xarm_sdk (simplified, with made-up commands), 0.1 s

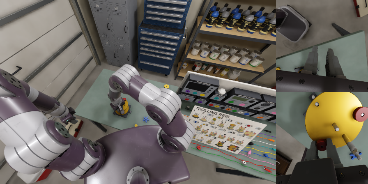R 364 55 136, 0 -1 -100, 47 -88 1, 23. L 304 341 240, 0 0 -100, 87 50 1, 22. Base. Camera 8 -13 901, 53 -12 -84, -22 -98 0
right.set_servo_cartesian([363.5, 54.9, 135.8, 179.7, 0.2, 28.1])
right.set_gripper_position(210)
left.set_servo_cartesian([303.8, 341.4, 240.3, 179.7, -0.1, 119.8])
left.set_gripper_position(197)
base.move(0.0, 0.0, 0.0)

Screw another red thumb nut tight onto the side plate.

right.set_servo_cartesian([365.2, 55.0, 135.1, 180.0, 0.0, -0.4])
right.set_gripper_position(138)
left.set_servo_cartesian([304.2, 341.3, 240.3, 179.8, -0.2, 119.8])
base.move(0.1, 0.1, 0.0)
